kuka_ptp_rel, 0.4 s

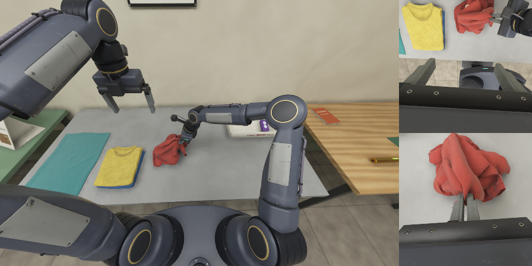R joints -7 52 33 89 -33 43 -34, 480 101 125, 4 43 -90, 100 -9 0, 5. L joints -15 7 7 75 -20 105 18, 390 216 426, 0 0 -100, 0 -100 0, 110. Torso joints 500. Base. Head 0 50. Camera 50 1 709, 64 0 -77, 0 -100 0

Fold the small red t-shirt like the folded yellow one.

R: PTP_REL {A1 2.00, A2 -6.95, A3 4.20, A4 -0.67, A5 4.83, A6 4.94, A7 -1.02}
R: GRIP(3.3)
